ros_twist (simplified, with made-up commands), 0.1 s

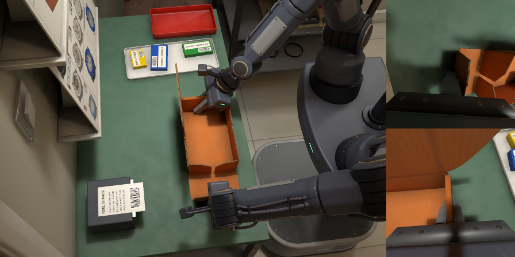R 498 -97 22, 55 0 -84, 0 -100 0, 9. L 491 207 18, 0 -38 -93, -1 -93 38, 0. Base. Camera 620 555 1035, -8 -49 -87, -99 12 3

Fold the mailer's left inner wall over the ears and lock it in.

right_twist: {linear: {x: 0.000, y: 0.000, z: 0.000}, angular: {x: 0.00, y: 0.00, z: 0.00}}
right_gripper: {position: 0.006}
left_twist: {linear: {x: -0.008, y: -0.018, z: 0.094}, angular: {x: -0.46, y: 0.00, z: -0.02}}
left_gripper: {position: 0.000}
cmd_vel: {linear: {x: 0.000, y: 0.000}, angular: {z: 0.00}}
